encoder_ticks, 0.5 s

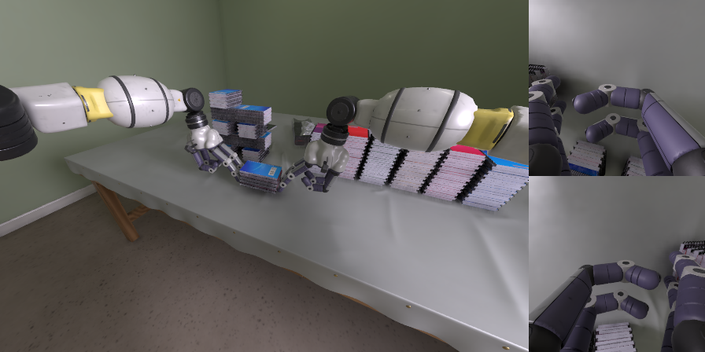R joints 111 26 -100 83 110 -80 -23, 789 -114 16, 3 17 -99, 20 97 17, 57, tips 29 40 152, 29 123 233, -29 124 232, -29 34 156. L joints 118 29 -120 65 -52 81 106, 874 312 18, -4 -20 -98, 19 96 -20, 64, tips 29 -40 152, 29 -130 228, -29 -130 228, -29 -34 156. Torso joints 350. Camera 182 10 473, 84 9 -53, 11 -99 0
3306,2339,905,2998,3299,1134,1792,57,29,40,152,29,123,233,-29,124,232,-29,34,156,3385,2380,679,2788,1460,2965,3255,64,29,-40,152,29,-130,228,-29,-130,228,-29,-34,156,350

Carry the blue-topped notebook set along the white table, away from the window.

3297,2261,916,2948,3301,1154,1822,72,29,40,153,29,139,225,-29,139,224,-29,34,156,3378,2415,678,2753,1451,2993,3191,78,29,-40,152,29,-144,221,-29,-144,220,-29,-34,157,351
